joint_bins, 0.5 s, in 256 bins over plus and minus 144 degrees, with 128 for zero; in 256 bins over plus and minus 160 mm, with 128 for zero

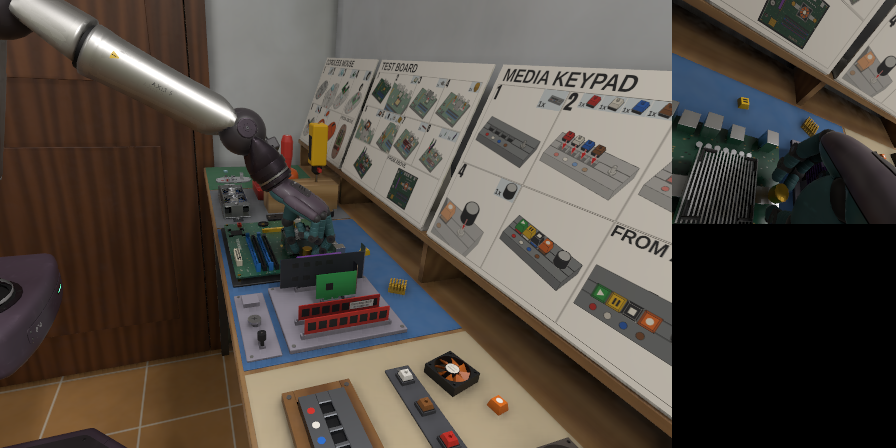R joints -11 21 -15 98 -16 29 33, 596 -41 48, -2 0 -100, 92 -40 -2, 23, tips 15 28 124, 24 66 126, 6 65 125, -10 40 66, -22 39 60. Torso joints 506. Base. Camera 404 -673 372, 34 86 -38, 94 -34 6

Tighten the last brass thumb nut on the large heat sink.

161 133 159 123 152 136 68 60 128 128 128 128 128 128 128 128 128 128 128 128 128 128 128 128 128 128 128
